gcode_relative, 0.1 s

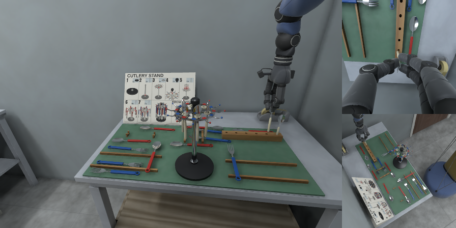R 824 -633 178, 0 -1 -100, 100 0 0, 0, tips 0 -9 176, 15 7 178, -15 10 177. Base. Camera 76 -320 504, 88 16 -44, 15 -99 -5

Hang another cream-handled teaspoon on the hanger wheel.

G91 G1 X-1.4 Y3.8 Z8.7 A0.1 B0.0 C0.5 S0.4
